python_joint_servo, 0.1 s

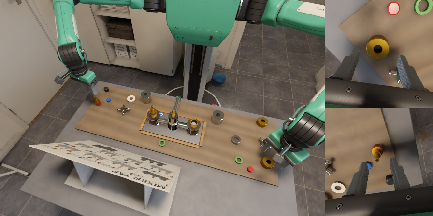R joints 115 64 -124 103 -83 77 45, 559 -410 111, 0 0 -100, -17 -99 0, 36. L joints 106 52 -123 87 -78 71 -14, 642 395 68, 0 0 -100, -70 -72 0, 64. Torso joints 654. Base. Camera 993 107 730, -56 -21 -80, -30 95 -4
right.servo_j([2.000, 1.115, -2.157, 1.803, -1.441, 1.336, 0.786])
right.gripper.move(0.036)
left.servo_j([1.854, 0.904, -2.146, 1.511, -1.363, 1.232, -0.250])
left.gripper.move(0.064)
torso.move(0.654)
base.move(0.000, 0.000, 0.000)

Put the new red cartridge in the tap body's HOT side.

right.servo_j([1.974, 1.111, -2.161, 1.805, -1.457, 1.311, 0.795])
